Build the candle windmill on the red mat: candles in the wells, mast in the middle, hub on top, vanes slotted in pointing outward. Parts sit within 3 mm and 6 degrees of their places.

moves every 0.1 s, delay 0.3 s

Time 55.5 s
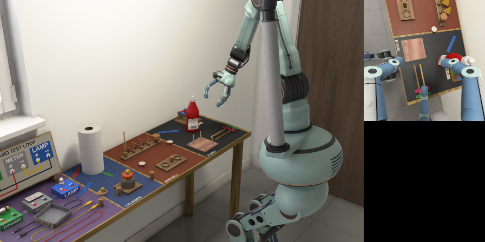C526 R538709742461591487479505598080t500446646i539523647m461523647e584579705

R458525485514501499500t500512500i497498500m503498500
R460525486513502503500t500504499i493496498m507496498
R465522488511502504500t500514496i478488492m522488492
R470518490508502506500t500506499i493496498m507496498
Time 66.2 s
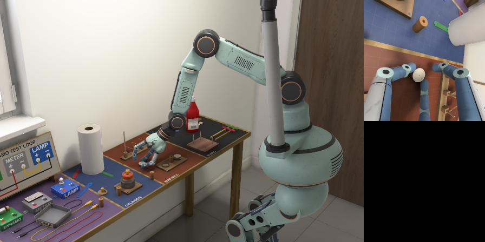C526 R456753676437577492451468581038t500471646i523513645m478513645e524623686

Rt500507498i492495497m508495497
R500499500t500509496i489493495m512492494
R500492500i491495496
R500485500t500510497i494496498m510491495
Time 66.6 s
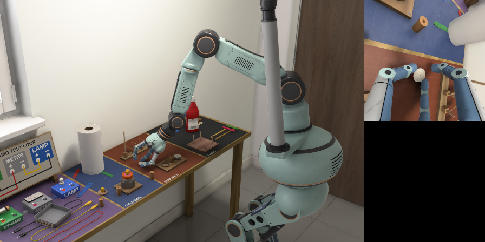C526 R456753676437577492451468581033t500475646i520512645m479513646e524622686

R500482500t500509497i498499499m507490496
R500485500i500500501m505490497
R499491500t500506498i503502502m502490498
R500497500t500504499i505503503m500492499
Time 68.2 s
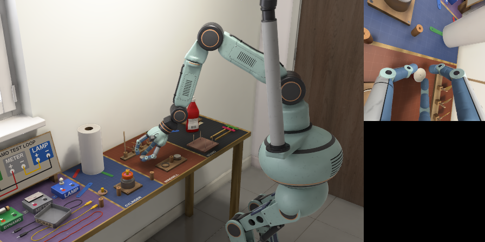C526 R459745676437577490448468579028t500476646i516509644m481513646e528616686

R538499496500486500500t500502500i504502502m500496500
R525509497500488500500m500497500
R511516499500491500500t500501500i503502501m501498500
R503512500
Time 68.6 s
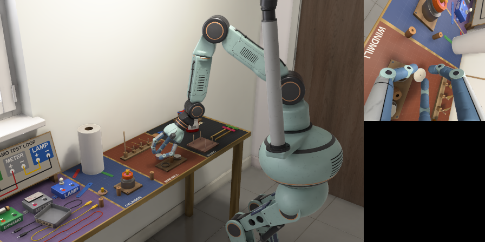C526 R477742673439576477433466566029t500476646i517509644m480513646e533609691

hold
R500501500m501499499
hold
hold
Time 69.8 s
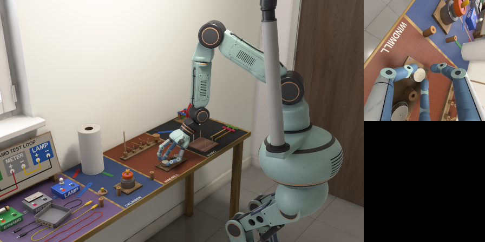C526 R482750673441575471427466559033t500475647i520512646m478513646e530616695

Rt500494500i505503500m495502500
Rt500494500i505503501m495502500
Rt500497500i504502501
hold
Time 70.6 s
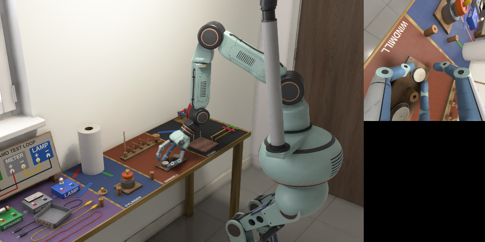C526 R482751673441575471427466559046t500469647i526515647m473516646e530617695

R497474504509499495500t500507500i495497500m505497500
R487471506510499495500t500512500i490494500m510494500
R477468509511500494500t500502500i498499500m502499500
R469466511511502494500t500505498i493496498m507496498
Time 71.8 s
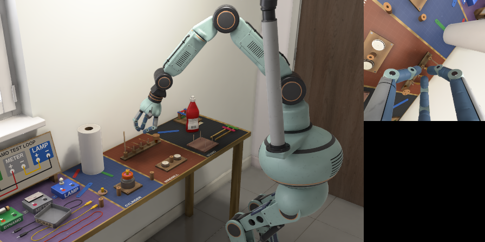C526 R455717685465593504421468552017t500483645i514508644m486508644e542598684

R472512511498504492500t500498501i503502502m497502502
R481519507498503492500
R490524504497503491500
R496524501497502491500
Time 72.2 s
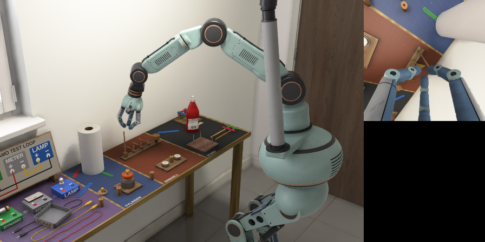C526 R440718692478597506421479558015t500484646i513507645m487508645e531611685

R499521500498501493500
R500512500498501496500
hold
R500500500500500500500
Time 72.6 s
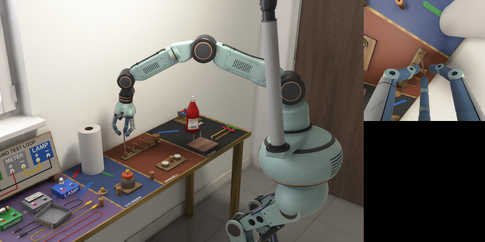C526 R436728693492600502422492562022t500481646i517510647m483510647e522628686

hold
hold
R500505500t500502499i498499499m502499499
R500511500t500506498i492496497m508495497
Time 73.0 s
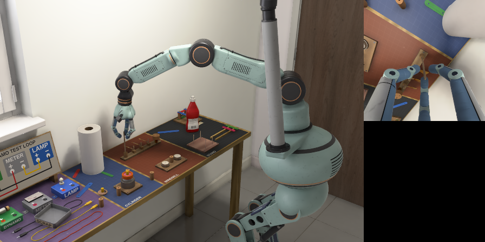C526 R437730693494600501422495562022t500481646i517510647m483510647e520632686

R500514500501500500500t500502500i497498499m503498499
R500513500t500505498i493496497m507496497
R500508500t500499500i500499500m501500500
Rt500505498i494496497m506496497
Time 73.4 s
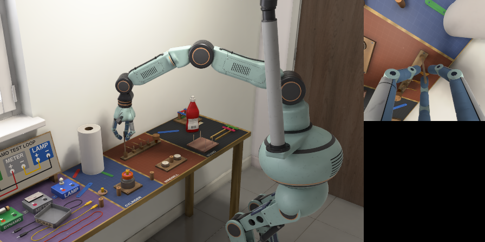C526 R437732693494600501422495562018t500483646i515509646m485509646e520634686

Rt500499501i501500501m499500501
Rt500504499i496498498m504498498
Rt500500502i501501503m499501503
Rt500501502
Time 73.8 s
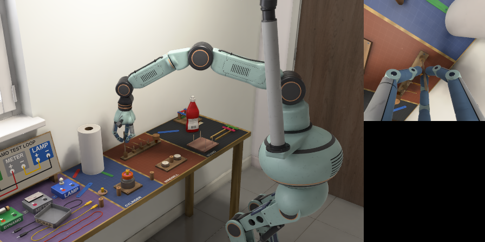C526 R437735693494600502422494562006t500487644i509505644m491505644e519636686

Rt500501502i500500503m499500503
Rt500504501i497499501m503498501
Rt500505500i496498500m504498500
Rt500505500i495497500m505497500
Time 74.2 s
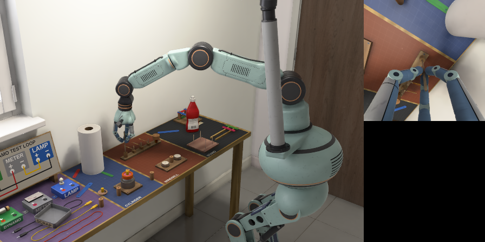C526 R437735693494600502422494562007t500488646i510505646m490506646e519635686

Rt500502498i497498498m503498498
Rt500507496i491494494m509494494
Rt500512493i485491489m515491489
Rt500513493i484491489m516491489
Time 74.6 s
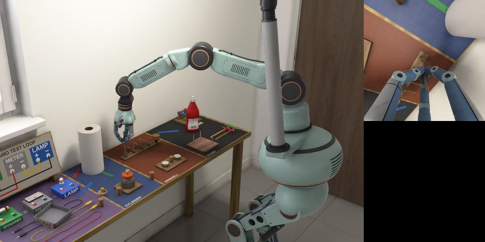C526 R437735693494600502422494562002t500491648i508505648m492505648e519635686

R500494500
R500488500
R500484500
R500484500
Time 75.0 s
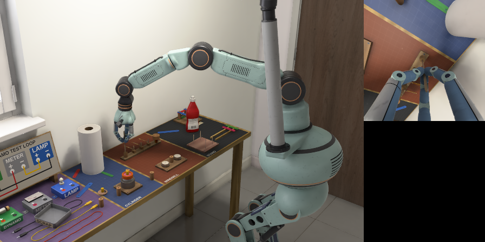C526 R437735693494600502422494562000t500492646i506504646m493504646e519635686

R500485500
R500487500
R500492500
hold
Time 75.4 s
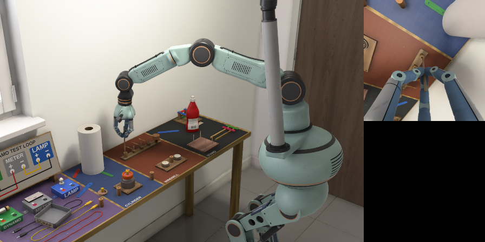C526 R437729693494600502422494562000t500492646i506504646m494504646e520632685

hold
hold
R500500500
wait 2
R513499497
R527498494
R539495491
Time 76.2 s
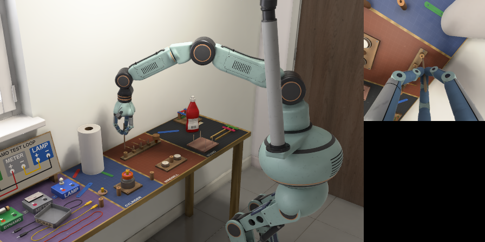C526 R437726693494600502422494562000t500492646i506504646m494504646e521630685

R547496490
R551496489501500499500
R553496488
R554495488
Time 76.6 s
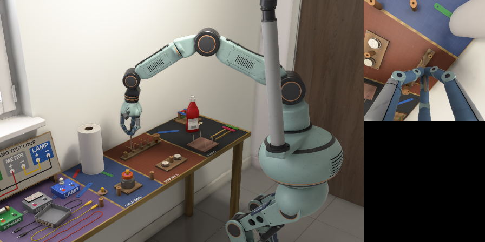C526 R447725691494600502422494562000t500492646i506504646m494504646e526619685

R553496488
R551497489500500498500
R545499490
R530508493
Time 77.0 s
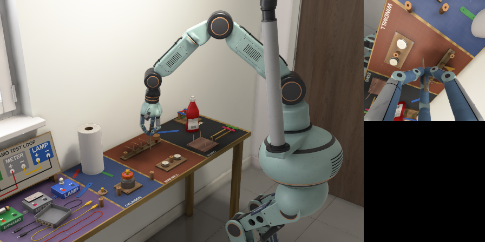C526 R469723686493600503422493562000t500492646i506504646m494504646e538602684

R516515497
R505512499
hold
hold
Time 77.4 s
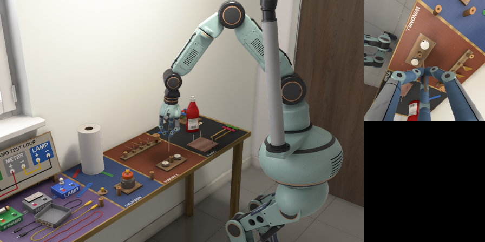C526 R488723682494600503422494562000t500492646i506504646m494504646e547593683

hold
hold
hold
hold
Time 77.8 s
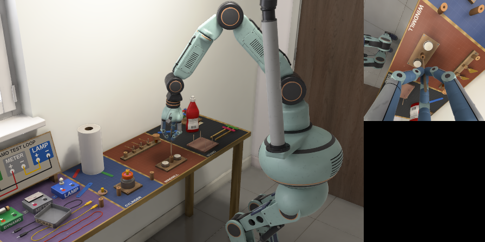C526 R489726681495600503422494562000t500492646i506504646m494504646e546594683

R500503500501500500500
R500507500m515490489
R500508500
R500506500
R500505500
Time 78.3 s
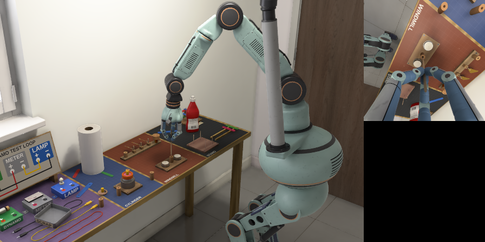C526 R489727682495600504422494562000t500492646i506504646m494504646e545594683

R500506500
hold
hold
R500502500
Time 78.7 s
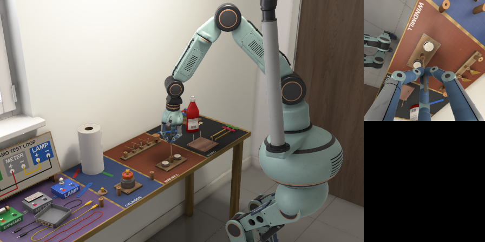C526 R489729681495600504422494562000t500492646i506504646m494503646e544596683

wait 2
R500501500
R500500500t500509495i488493493m511493493
Rt500503499i496498498m504498498
Rt500499500i501501500m499500500
Rt500497500i503502500m497501500
Rt500495500i504502500m496502500
Rt500484500i514508500m486508500
Rt500487500i512507500m488508500
Rm491506500
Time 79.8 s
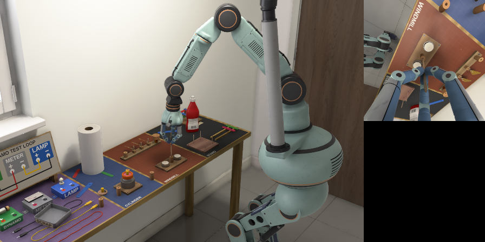C526 R489730681495600504422494562003t500490647i508505647m492504647e543596683

Rt500498500i504502500
hold
R500502500
R500511500
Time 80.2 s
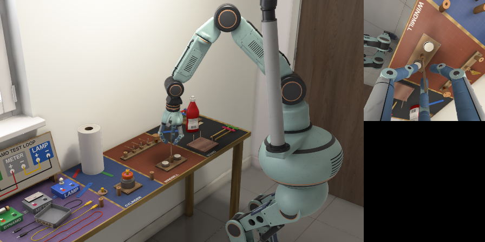C526 R489730681495600504422494562030t500476647i519511646m480511646e543596683

R500520500
R500526501
R500527500
R501521500
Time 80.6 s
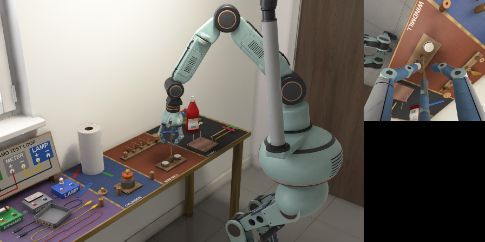C526 R489732681495600504422494562032t500476647i521512646m479512646e542598683

R501514500
R500511500
R500512500
R500513501
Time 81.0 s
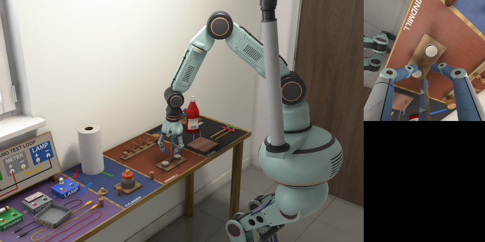C526 R489742681495600504422494562032t500476647i521512646m479512646e536604683

R500514501
R500514500
R500512500
R501510500
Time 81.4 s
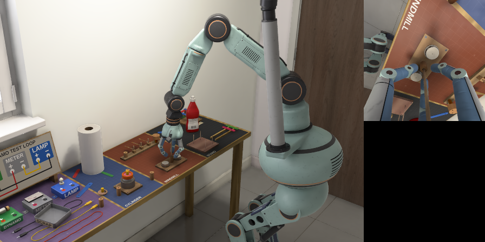C526 R489746681495600504422494562032t500476647i521512646m479512646e534607683

hold
hold
hold
R501505501
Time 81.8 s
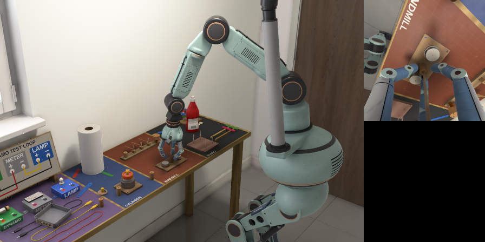C526 R489748681495600504422493562032t500476647i521512646m479512646e533608683

R501499501
R500490500
R500479500
R501468500
R501461500
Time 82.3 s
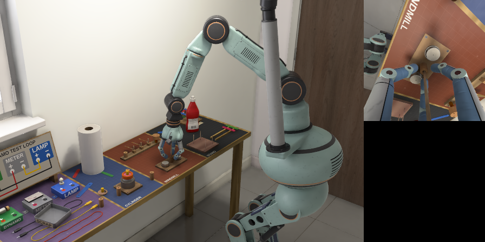C526 R489748682495600504422494562032t500476647i521512646m479512646e533608684

R500460500
R499460501
R497463508501502503500
R494467518501503507500t500494500i505503500m495503500
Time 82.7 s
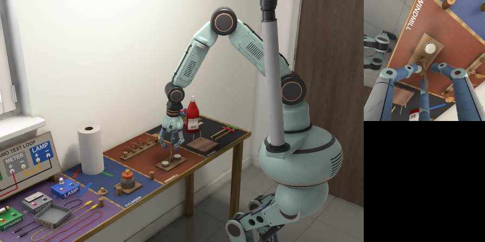C526 R489734682495600504422494562032t500476647i521512646m479512646e540600683

R490476530501506512500t500487500i511506500m489506500
R487486540501509517500
R485495545501511519500m493504500
R485502545501511517500i503502500
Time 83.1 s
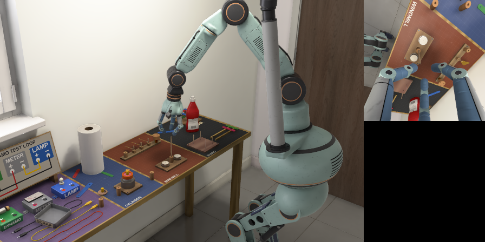C526 R487718687488599505424487564037t500473647i523513646m477513646e550590684

R485511544499510516500
R484517542498509515500
R486522540497508514500
R487524536496507513500
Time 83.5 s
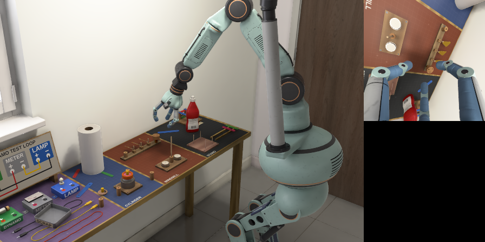C526 R480717706464593509441470575057t500463647i531518646m469518647e555588690

R489525532495506511500
R491524525495504509500
R492524517495503508500
R493524511495502507500
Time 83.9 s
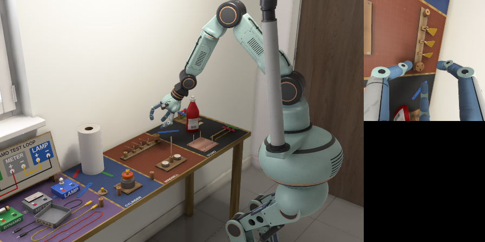C526 R474726721448585509457464583057t500463647i531518647m468518647e549596700

R494522506495501506500
R495517503496501505500
R497509500498500503500
hold
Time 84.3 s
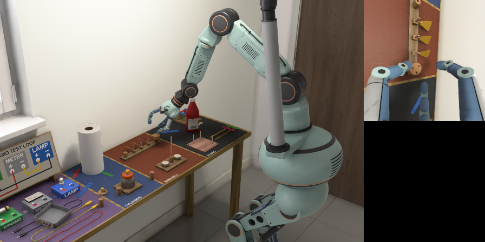C526 R470736728439579505464467587057t500463647i531518647m468518647e543606708

hold
hold
R500501500
hold
R500500500
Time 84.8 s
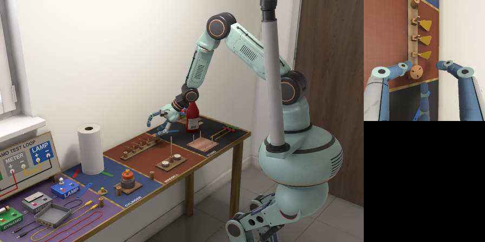C526 R469740728436577503465468588057t500463647i531518647m468518647e541611711

hold
R500501500t500501500
R498507500t500504499i495497499m505497499
R497512500t500503500i497498500m503499500
R496514500t500504499i495497499m505497499
R496513500t500499500i500500501m500500501
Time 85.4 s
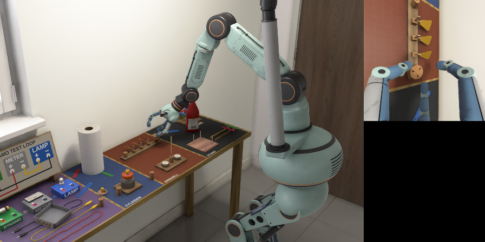C526 R469740728436577503465468588057t500463647i531518647m468518647e540611711

R498508500t500500501
R500503500t500500501
hold
Rt500506500i495497500m505497500
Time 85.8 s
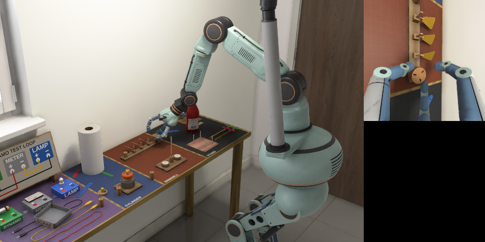C526 R468746728436577503465468588048t500467646i527516646m472516646e538616712

Rt500503499i497498499m503498499
Rt500506498i492495497m508495497
Rt500503499i497498499m503498499
Rt500506499i493496498m507496498
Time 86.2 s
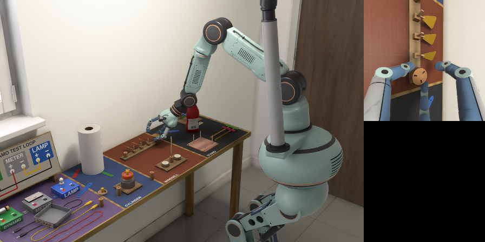C526 R468746728436577503465468588046t500469647i527516647m473516647e537617713

Rt500510497i490494496m511494496
R500499500t500510497i489494496m512492495
R500494500t500510497m511491495
R500488501t500507498i499499500m507491497
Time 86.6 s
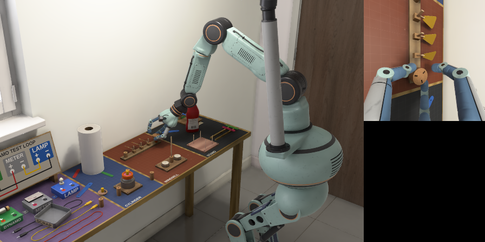C526 R468746728436577503465468588036t500473646i521512645m477514646e537617713

R500484501t500505499i504502502m504493498
R500483501t500503499i506504503m502494499
R500485500t500502499i506504503m501495499
R500488500t500502499i505503502m499495499
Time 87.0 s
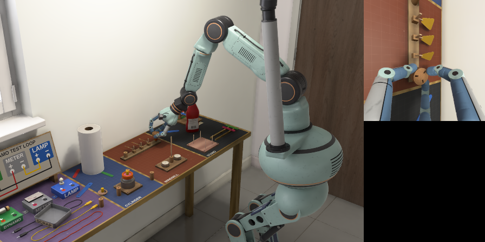C526 R468743728436577503465468588028t500474646i513507642m479515646e538615712

R500493500t500502500i504502502m499496500
Rt500502500i503502501m500497500
Rm501498500
Rt500501499i502501500m502499499
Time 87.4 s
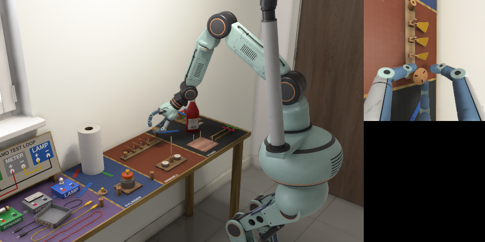C526 R468737728436577503465468588035t500473646i519511645m477514646e541610711

hold
Rm501499499
Rt500502500i499499500m502497499
Rt500505499i495497499m506495498
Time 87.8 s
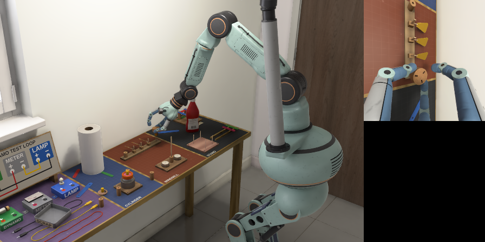C526 R468737728436577503465468588038t500473646i522513646m476514647e541609710

R501498498t500509498i491495497m511492496
R504493489500502500500t500507497i493496497m509494496
R508486478500503500500t500506498i498499499m505494498
R513479468501504500500t500504499i503502501m502494499
